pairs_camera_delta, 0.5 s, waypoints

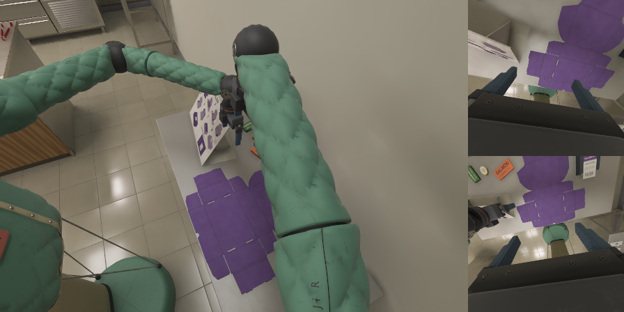R 36 -79 599, -2 59 81, 41 74 -53, 110. L -12 -94 924, -2 65 76, 45 68 -58, 110. Base. Camera 1814, 2 -59 -81

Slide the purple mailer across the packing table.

R: position x=-4 y=-1 z=+2 rotation rx=+0.6 ry=-0.4 rz=+0.9 | L: position x=+48 y=+39 z=-37 rotation rx=+4.6 ry=+0.9 rz=+1.3 | base forward=+0 left=+0 turn_left=+0.0
